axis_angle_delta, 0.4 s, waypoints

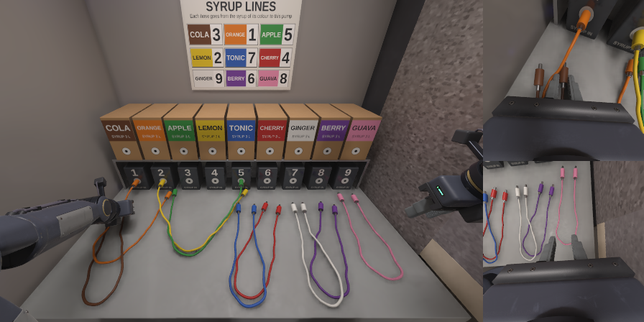R 341 -386 218, 42 0 -91, 0 -100 0, 30. L 536 426 16, 68 22 -70, 31 -95 0, 17. Base. Head 0 31. Camera 61 0 514, 86 0 -52, 0 -100 0

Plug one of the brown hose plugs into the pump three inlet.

right position: 0.0 0.0 0.0
left position: 0.6 -1.8 2.3; rotation: 0.02 -0.79 -0.61 0.2; gripper: 0.0
base: 0.0 0.0 0.0
head: -0.1 0.1
